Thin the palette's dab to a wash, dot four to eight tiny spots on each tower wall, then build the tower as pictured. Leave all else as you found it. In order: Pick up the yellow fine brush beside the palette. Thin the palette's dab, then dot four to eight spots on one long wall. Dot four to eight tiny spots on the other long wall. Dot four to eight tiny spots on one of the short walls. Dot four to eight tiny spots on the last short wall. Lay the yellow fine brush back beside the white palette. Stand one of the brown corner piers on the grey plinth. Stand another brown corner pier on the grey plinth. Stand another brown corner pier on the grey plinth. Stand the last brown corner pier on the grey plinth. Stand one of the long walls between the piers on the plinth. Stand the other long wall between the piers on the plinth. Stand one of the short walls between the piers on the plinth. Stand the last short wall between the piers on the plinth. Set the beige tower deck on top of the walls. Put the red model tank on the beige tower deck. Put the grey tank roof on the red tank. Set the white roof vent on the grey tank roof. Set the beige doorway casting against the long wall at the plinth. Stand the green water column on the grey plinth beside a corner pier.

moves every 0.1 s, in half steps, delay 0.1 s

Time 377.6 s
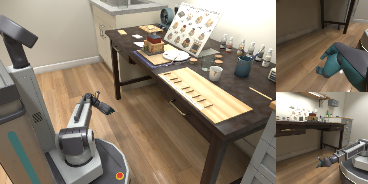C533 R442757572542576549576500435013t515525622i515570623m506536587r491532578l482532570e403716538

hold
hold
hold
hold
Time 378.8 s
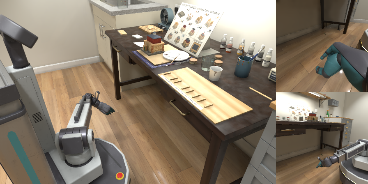C533 R442757572542576549576500435013t515525622i515570623m506536587r491532578l482532570e403716538

hold
hold
hold
hold
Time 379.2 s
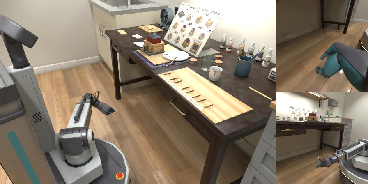C533 R442757572542576549576500435013t515525622i515570623m506536587r491532578l482532570e403716538

hold
hold
hold
hold
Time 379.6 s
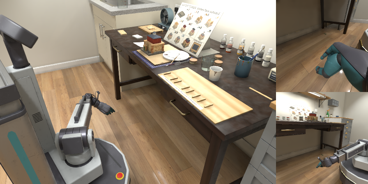C533 R442757572542576549576500435013t515525622i515570623m506536587r491532578l482532570e403716538

hold
hold
hold
hold
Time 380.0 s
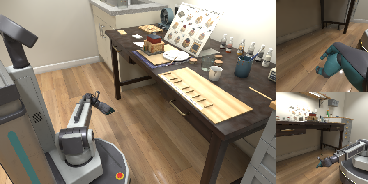C533 R442757572542576549576500435013t515525622i515570623m506536587r491532578l482532570e403716538

hold
R500500500
hold
hold
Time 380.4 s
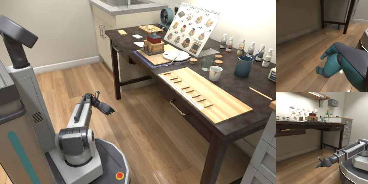C533 R442757572542576549576500435013t515525622i515570623m506536587r491532578l482532570e403716538

hold
hold
hold
hold
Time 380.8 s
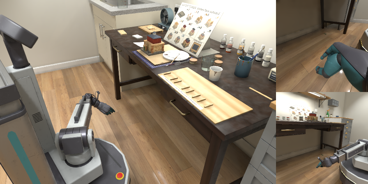C533 R442757572542576549576500435013t515525622i515570623m506536587r491532578l482532570e403716538

hold
hold
hold
hold
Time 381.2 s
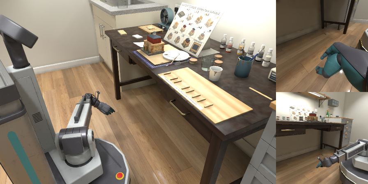C533 R442757572542576549576500435013t515525622i515570623m506536587r491532578l482532570e403716538

hold
hold
hold
hold
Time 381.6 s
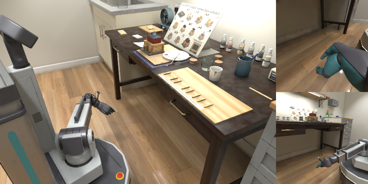C533 R442757572542576549576500435013t515525622i515570623m506536587r491532578l482532570e403716538

hold
hold
hold
hold
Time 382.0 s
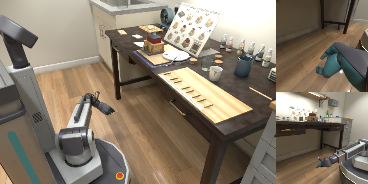C533 R442757572542576549576500435013t515525622i515570623m506536587r491532578l482532570e403716538

hold
hold
hold
hold
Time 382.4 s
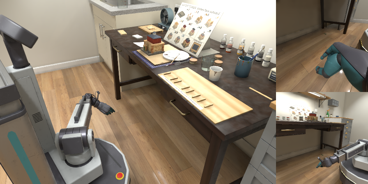C533 R442757572542576549576500435013t515525622i515570623m506536587r491532578l482532570e403716538

hold
hold
hold
hold
